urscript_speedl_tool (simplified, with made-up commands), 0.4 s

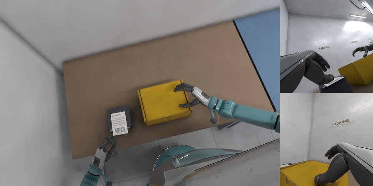R 94 954 297, -88 48 1, -31 -59 75, 69, tips 17 5 125, 21 89 125, 4 89 125. L -223 981 95, 52 44 74, -1 86 -51, 22, tips 15 -28 124, 21 -65 125, 4 -65 125. Base. Camera 1096, -10 94 32, 99 10 0

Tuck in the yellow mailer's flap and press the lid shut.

right: speedl(in_tool([0.000, 0.000, 0.000, 0.00, 0.00, 0.00]), a=5)
right: rq_move(63)
right: set_thumb([-0.003, 0.000, -0.001])
right: set_index([0.000, 0.000, 0.000])
right: set_middle([0.000, 0.000, 0.000])
left: speedl(in_tool([-0.012, 0.039, 0.016, 0.10, 0.03, -0.10]), a=5)
left: rq_move(198)
left: set_thumb([0.000, 0.000, 0.000])
left: set_index([0.000, 0.000, 0.000])
left: set_middle([0.000, 0.000, 0.000])
set_base([0.000, 0.000, 0.000])
